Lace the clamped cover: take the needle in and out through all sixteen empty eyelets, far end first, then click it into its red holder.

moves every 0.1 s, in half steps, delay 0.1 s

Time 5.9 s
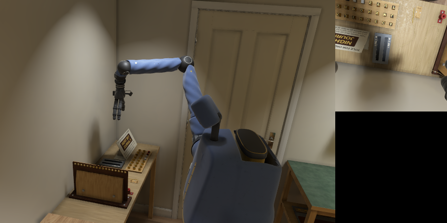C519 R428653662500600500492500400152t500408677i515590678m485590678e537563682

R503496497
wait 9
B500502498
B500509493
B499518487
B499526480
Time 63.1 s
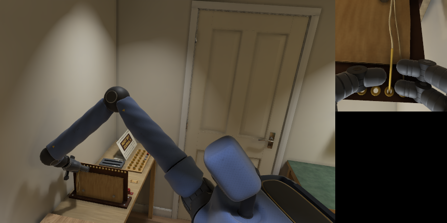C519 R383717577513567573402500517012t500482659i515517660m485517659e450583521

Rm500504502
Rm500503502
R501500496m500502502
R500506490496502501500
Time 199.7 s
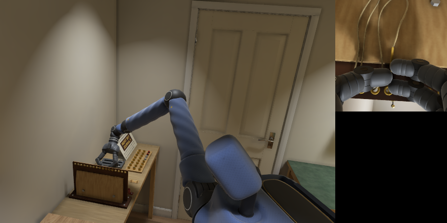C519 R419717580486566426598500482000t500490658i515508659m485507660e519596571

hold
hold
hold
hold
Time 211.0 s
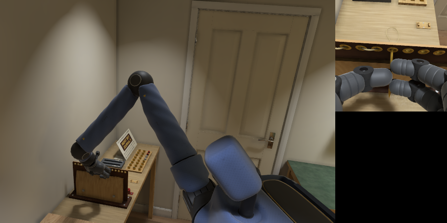C519 R416718566511579560598501482000t500490658i515508660m485508660e476567531

R492470426483516512500t500504498
R491450413477524517500
R492442409472530520500t500505497i500497498m500496498
R489446413472540520500i500496498
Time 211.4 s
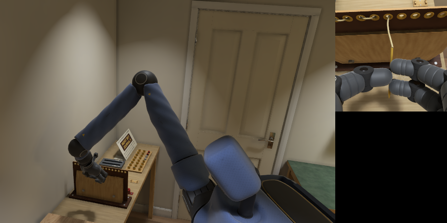C519 R414714552510586551595507470000t500490658i515508660m485508660e482565533

R488454417473550518500t500506497m500495498
R487462420474558514500t500506496i500495498m500495497
R488466423474560514500t500507496m500494497e517520529
R488466423476562515500t500507495i500494497e522514526
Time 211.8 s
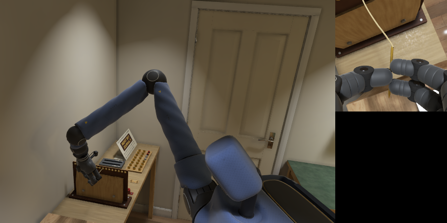C519 R411704532511596527574510434000t500490658i515508660m485508660e492566541

R491462421476564515500e527522533
R493464422474564514500t500508495m500493496e533538549
R492466426474562514500e536552561
R492470432476562515500
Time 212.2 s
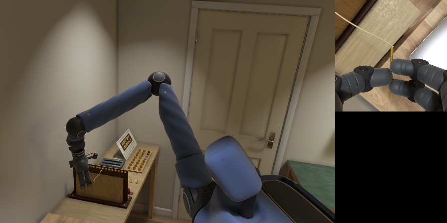C519 R409697515508600505535502406000t500490659i515508660m485508660e499571550

R495474445480564514500
R503488480489564510500
R512502517499564506500
R516512545505566503500
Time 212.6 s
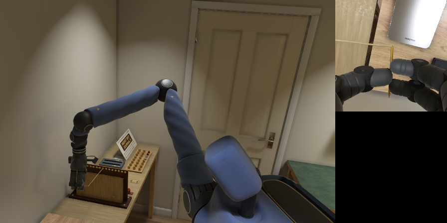C519 R408693507498600494488494401000t500490659i515508660m485508660e507582560

R518516558508566500500e522506512
R521518565511566499500e518476492
R521518565511566499500e514484495
R519516564512566501500e507504504
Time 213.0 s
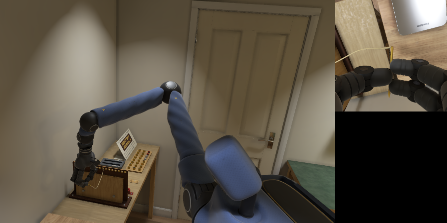C519 R411698521496600502442499419000t500490659i515508660m485508660e512581561

R519518566512566501500e502498499
R519520566513564499500e495494495
R519518564511562499500e491484487
R518520562510558500500e492476482
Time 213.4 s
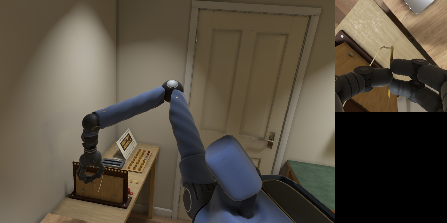C519 R415703536500599511410504456000t500490659i515508660m485508660e512579560

R516522560510550502500e494490492
R517526558509544504500e500514510
R515526557509538506500e504526517
R515528555509536506500e502528517
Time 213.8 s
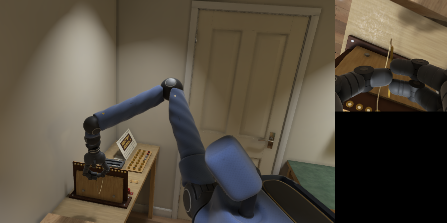C519 R418708549503599516400504492000t500490659i515508660m485508660e513579560

R514528551507534506500
R511520540507528504500
R508510525505518503500
R505504512504510501500i500495498m500494497
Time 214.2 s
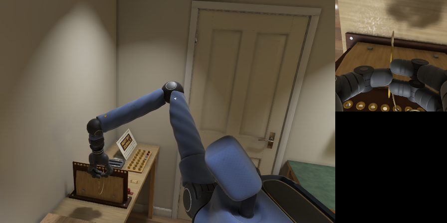C519 R420714559504598520401501516000t500490659i515508660m485508660e514583563

Rt500506495i500496498m500495497
hold
hold
Rt500505497i500498500m500497498
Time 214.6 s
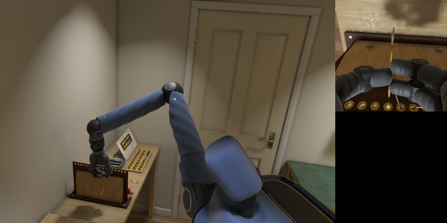C519 R420715561504598521402500518000t500490658i515508660m485508660e513583563

R504496501t500504497
R506494510i500499500
R506492516502500500500i500498499
R507492520506500500500t500505496
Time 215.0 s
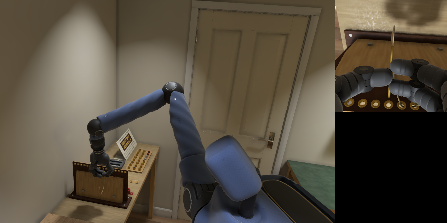C519 R421714562504598521402500518000t500490659i515508660m485508660e514583563

R507496520515500498500m500496498
R505500514524500496500
R504502507530500495500t500506496i500497499
R503504505534500494500t500507495m500495497
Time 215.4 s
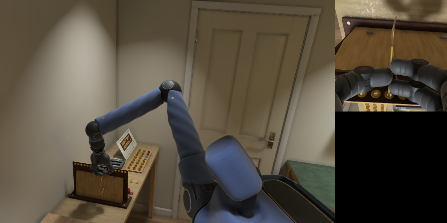C519 R421714566506594533402500518000t500490658i515508660m485508660e510581560

R503504505537500493500i500496498e412484455
R503504505536500495500t500508495m500494497
R505506505536500495500i500495498e405490443
R505506505532500494500t500509494m500493496e399484427
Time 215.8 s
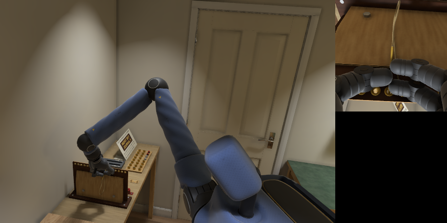C519 R422716569511580559402500518000t500490658i515508660m485508660e488575547

R505504503528500495500t500508495i500493496e401480418
R505502503522500495500i500492495
R505502505515500498500
R505500505508500500500t500509495
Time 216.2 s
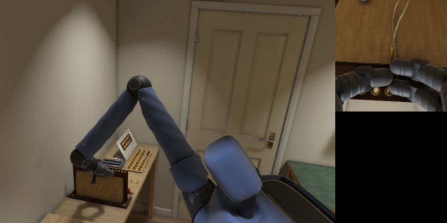C519 R422717570514569571402500518000t500490658i515508660m485508660e474572535

Rt500507496i500494497m500495497
Rt500504498i500496499m500496498
Rt500503499i500497499m500498499
hold
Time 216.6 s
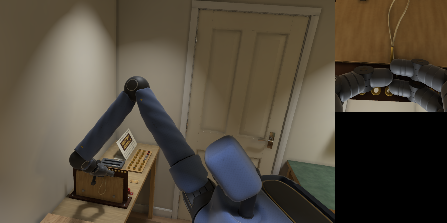C519 R422717570513567573402500518000t500490658i515508660m485508660e471573533

hold
hold
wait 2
Rt500501499i500499499m500499499
Rt500497500i500504500m500504500
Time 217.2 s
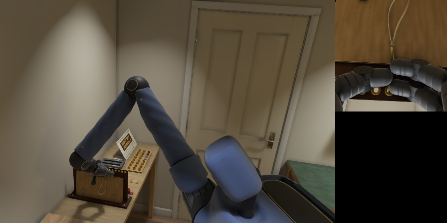C519 R422717570513567573402500518000t500490658i515508659m485508660e471573533

Rt500493500i500508500m500508500
Rt500492501i500509501m500509501
Rt500494501i500507501m500507501
R502496499i500503501m500506502
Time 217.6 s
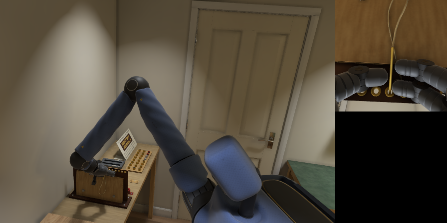C519 R422717570513567573402500518010t500482658i515516660m485514659e471573533

Rm500505502
Rm500505502
hold
hold
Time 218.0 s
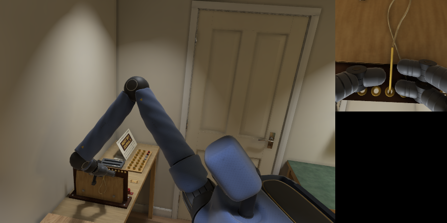C519 R422717570513567573402500518013t500481659i515517660m485517659e471573533

R501502494498500501500
R499508485496500501500
R498516477494500500500m500500501
R496522468492500500500m500498500
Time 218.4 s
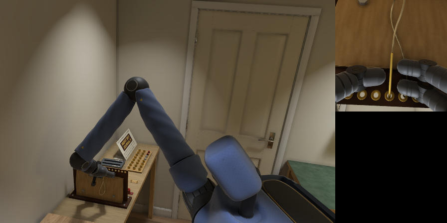C519 R422719568513569571402500518015t500481659i515517660m485520661e470574533

R498522468493500502500m500497499
R499516473495500503500
R502508484496500501500
hold
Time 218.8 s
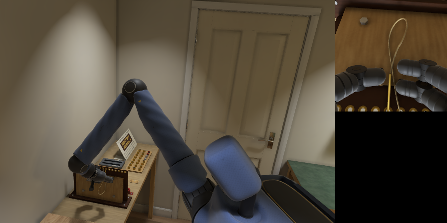C519 R421724562512572569402500518013t500481659i515517660m485517660e469576534

hold
hold
hold
hold
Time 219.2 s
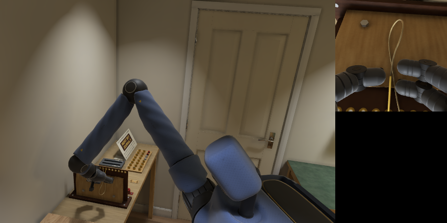C519 R421724562512572568402500518013t500481659i515517660m485517660e469576534

Rt500503500i500496500m500497500
R502496499t500505500i500495500m500495500
Ri500495500m500495500
Rt500504500i500495500m500495500
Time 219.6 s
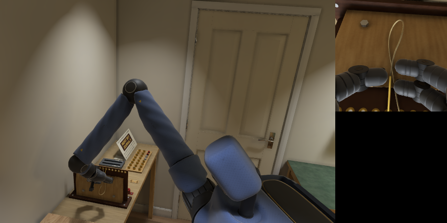C519 R421724562512572568402500518006t500485659i515514660m485514660e469576534

Rt500504500i500495500m500495500
Rt500504500i500495500m500495500
Rt500504500m500496500
Rt500501499i500498499m500499499
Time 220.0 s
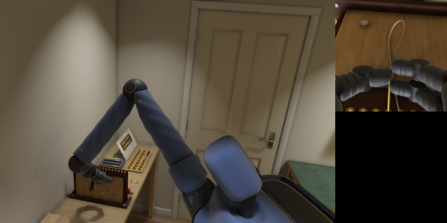C519 R421724562512572568402500518000t500489659i515507660m485508661e469576534

Rt500503497i500497498m500497498
R502488492504500499500m500496498
R499480487506500500500t500503498e480494474
R499472496509500498500
